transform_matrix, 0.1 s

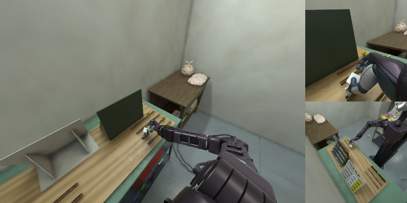R 488 -278 105, 54 56 -63, 75 -66 5, 14, tips 13 19 90, 15 55 90, 5 37 56, -8 35 49, -18 34 45. Base. Camera 119 -54 682, 63 -46 -63, -59 -81 0
matrix: 0.389 0.747 0.540 0.488 0.492 -0.663 0.564 -0.278 0.779 0.046 -0.625 0.105; gripper: 0.014; thumb: 0.013 0.019 0.090; index: 0.015 0.055 0.090; middle: 0.005 0.037 0.056; ring: -0.008 0.035 0.049; little: -0.018 0.034 0.045
base: 0.000 0.000 0.000

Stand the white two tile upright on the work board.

matrix: 0.418 0.631 0.653 0.481 0.396 -0.774 0.494 -0.283 0.817 0.052 -0.574 0.105; gripper: 0.011; thumb: 0.014 0.022 0.089; index: 0.015 0.053 0.089; middle: 0.005 0.038 0.055; ring: -0.008 0.036 0.048; little: -0.018 0.035 0.045
